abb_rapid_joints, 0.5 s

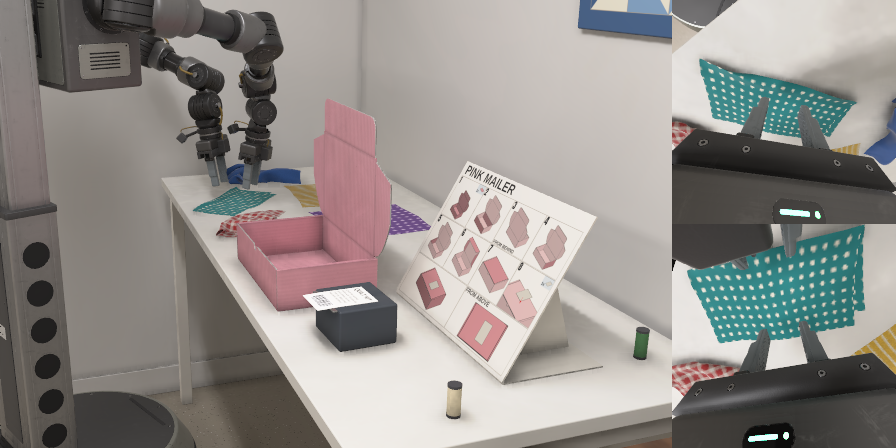R joints 79 -5 -125 59 -48 15 41, 538 -6 841, -9 15 -98, 87 50 0, 42. L joints 68 16 -101 87 -61 -22 96, 490 77 840, 9 -15 -99, 87 50 0, 42. Torso joints 856. Base. Camera -785 -1880 1412, 63 72 -29, 75 -66 1
T_ROB_R: MoveAbsJ [78.9,-4.7,-125.1,59.1,-48.3,14.6,40.8], vmax, fine, tool0;
T_ROB_R: g_MoveTo 41.8;
T_ROB_L: MoveAbsJ [67.8,16.1,-100.7,87.1,-61.3,-21.9,95.7], vmax, fine, tool0;
T_ROB_L: g_MoveTo 41.8;
Set_torso [856.5];
Set_base [0.0,0.0,0.0];

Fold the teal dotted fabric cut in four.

T_ROB_R: MoveAbsJ [74.2,-6.2,-126.2,53.8,-46.5,13.9,40.1], vmax, fine, tool0;
T_ROB_L: MoveAbsJ [64.5,14.6,-102.3,81.2,-56.4,-21.9,88.9], vmax, fine, tool0;
Set_base [-0.1,0.0,0.0];
